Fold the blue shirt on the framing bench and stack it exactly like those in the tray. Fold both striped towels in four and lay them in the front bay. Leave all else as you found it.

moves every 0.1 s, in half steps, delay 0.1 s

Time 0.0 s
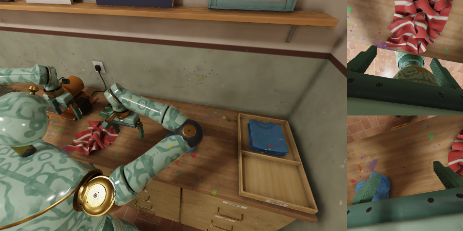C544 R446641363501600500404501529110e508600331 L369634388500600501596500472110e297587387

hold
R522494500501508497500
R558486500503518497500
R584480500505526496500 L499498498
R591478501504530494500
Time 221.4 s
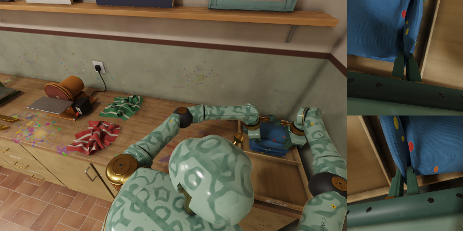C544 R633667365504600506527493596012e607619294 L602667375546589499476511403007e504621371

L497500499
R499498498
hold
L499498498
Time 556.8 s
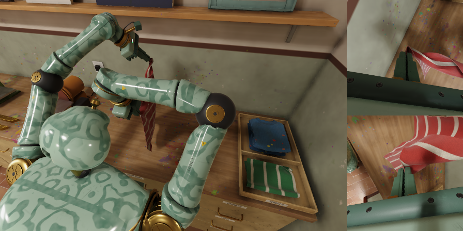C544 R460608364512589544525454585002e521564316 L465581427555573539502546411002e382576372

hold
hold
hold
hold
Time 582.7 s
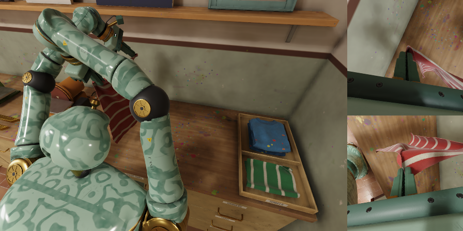C544 R430578372507591541527459587003e483559317 L448578433556575535499542409002e373577373

hold
hold
hold
hold
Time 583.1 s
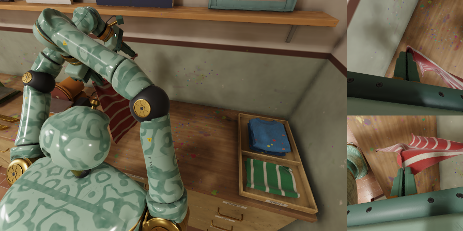C544 R430578372507591541527459587003e483559317 L448578433556575535499542409002e373577373

hold
hold
hold
hold
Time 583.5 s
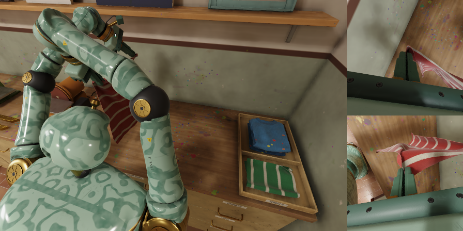C544 R430578372507591541527459587003e483559317 L448578433556575535499542409002e373577373

hold
hold
hold
hold
hold
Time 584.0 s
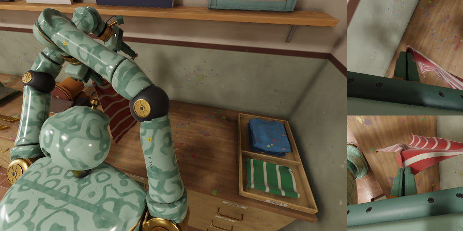C544 R430578372507591541527459587003e483559317 L448578433556575535499542409002e373577373

hold
hold
hold
hold
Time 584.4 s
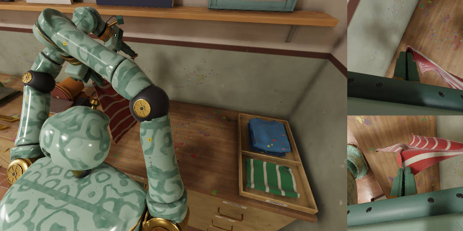C544 R430578372507591541527459587003e483559317 L448578433556575535499542409002e373577373

hold
hold
hold
hold
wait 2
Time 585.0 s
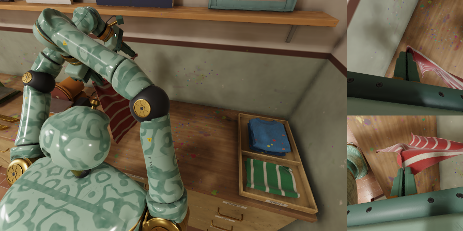C544 R430578372507591541527459587003e483559317 L448578433556575535499542409002e373577373

hold
hold
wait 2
R518514492e533504512 L519514499
R538528487498500501500e563510522 L538528493503498501500
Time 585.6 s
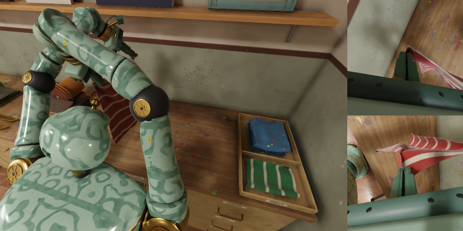C544 R430578372507591541527459587003e483559317 L448578433556575535499542409002e373577373

R550534486496500502500e576512521 L553538491
R550534486 L553538491
R545534484496500502500 L548536491503498501500
R545536484 L546538492501498502500
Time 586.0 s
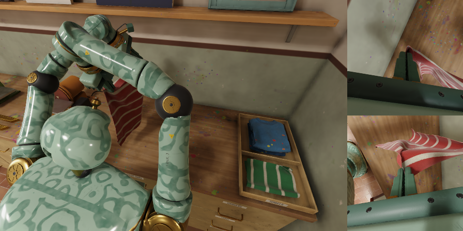C544 R440585370506591540527459587003e496561321 L458585430555575535499543410002e375579374

R550540484496502502500 L551542492
R553544482494502502500 L555546491502498504500
R551544483 L554548489
R551544483494500500500 L552546489
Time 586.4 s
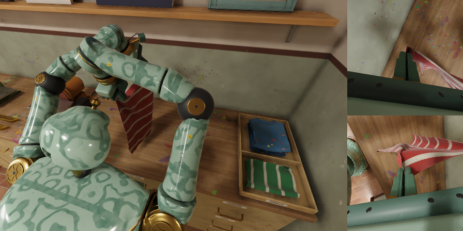C544 R450594368506592539528461588003e510565323 L468593428553577536498543410002e380581376

R551544483 L553546491501500502500e533510502
R551546483494500500500 L553548491502500504500e539508499
R553546482 L555546491e541508500
R553546482494500502500 L554546489502498504500
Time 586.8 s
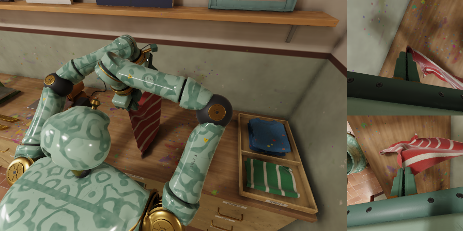C544 R459602365506593537527463589003e522570323 L477602426552578535497543410002e387582376

R551544483 L552546489
R551546483 L553548491
R551548483494500500500 L553548491503500501500
R551550481 L551550492
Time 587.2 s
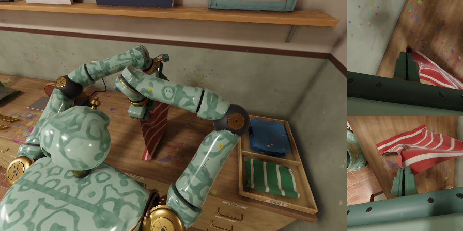C544 R471612362505593536527464589003e534577321 L489612423551579535496543410002e395585376

R551550481494500500500 L550552490502498504500
R549552482494500500500 L550554490
R549552482494500502500 L550552490
R549552482494502502500 L550552490503500501500
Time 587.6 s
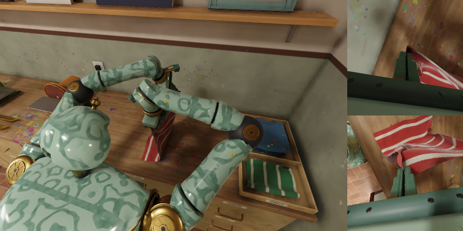C544 R482623360504594533527467591003e544584318 L499623420549580535495542410002e405590376

R549552482494502500500 L550552490
R549552482494500500500 L550552490503498501500e550526484
R549552482494500500500 L550552490503498501500e555528482
R547548483494500502500 L548548491e554532480
